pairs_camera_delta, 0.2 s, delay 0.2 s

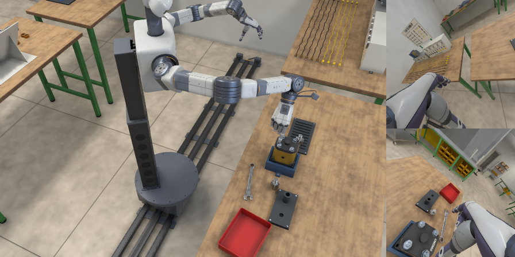R 393 16 1498, 3 69 73, -42 67 -61, 71, tips 15 -12 123, 15 105 124, 6 44 76, -10 40 72, -22 38 66. L 330 -519 1953, 3 69 73, -99 14 -9, 96, tips 15 12 123, 21 -106 124, 4 -106 125, -13 -107 122, -28 -104 102. Base. Camera 1372, -3 -69 -73

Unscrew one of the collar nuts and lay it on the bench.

R: position x=+0 y=+12 z=+12 grip=-19 thumb thumb_x=+0 thumb_y=+13 thumb_z=+1 index index_x=+0 index_y=-13 index_z=+1 middle middle_x=+0 middle_y=+0 middle_z=-1 ring ring_x=+0 ring_y=+0 ring_z=-7 little little_x=+1 little_y=+0 little_z=-6 | L: position x=+0 y=+0 z=+0 | base forward=+0 left=+0 turn_left=+0.0
